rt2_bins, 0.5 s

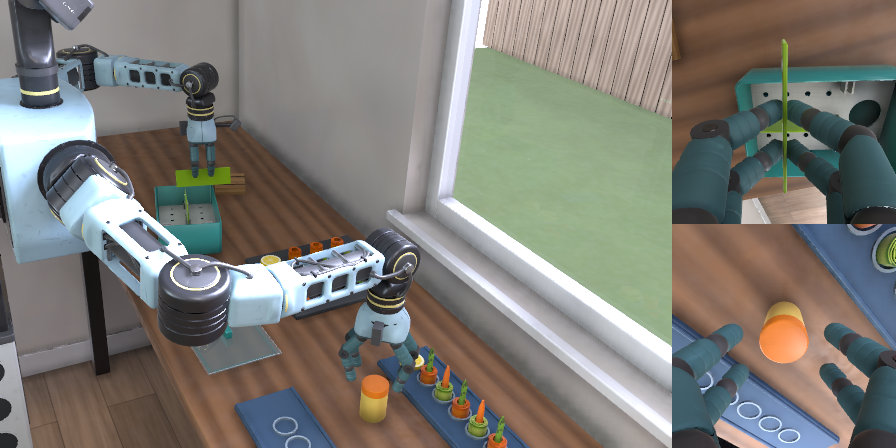R 448 -493 92, 0 1 -100, 71 -70 -1, 60, tips 19 -38 131, 19 38 131, -19 38 131, -19 -38 131. L 423 266 140, 1 0 -100, -29 -96 -1, 0, tips 18 7 130, 19 -6 130, -19 -6 131, -19 7 131. Base. Camera -103 -1266 856, 45 76 -47, 88 -48 6

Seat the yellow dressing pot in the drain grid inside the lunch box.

0 128 128 128 128 128 128 118 128 128 128 128 128 128 128 128 128 128 128 128 92 87 120 128 128 131 255 128 128 128 128 128 128 128 128 128 128 128 128 128 128 128
